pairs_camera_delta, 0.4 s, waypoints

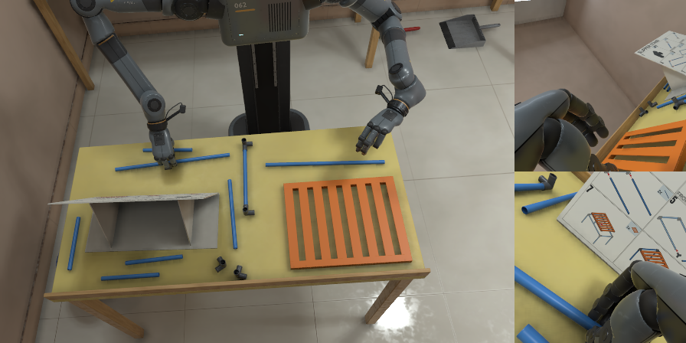R -292 -34 1494, 7 50 86, 10 86 -51, 7, tips 16 31 124, 24 54 125, 6 54 124, -13 41 59. L 328 -74 1319, -36 82 44, 53 -20 82, 32, tips 17 -22 124, 26 -71 125, 6 -70 125, -13 -40 67. Base. Camera 2051, -6 -50 -86

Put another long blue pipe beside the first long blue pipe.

R: position x=+16 y=-16 z=-37 rotation rx=-0.2 ry=+0.0 rz=+0.0 grip=-7 thumb thumb_x=+3 thumb_y=+24 thumb_z=-8 index index_x=-1 index_y=-12 index_z=-5 middle middle_x=+0 middle_y=-8 middle_z=-4 ring ring_x=+0 ring_y=+1 ring_z=-1 | L: position x=+0 y=+0 z=+0 grip=-1 thumb thumb_x=+0 thumb_y=+0 thumb_z=+0 index index_x=+0 index_y=+0 index_z=+0 ring ring_x=+0 ring_y=+0 ring_z=+0 | base forward=+0 left=+0 turn_left=+0.0
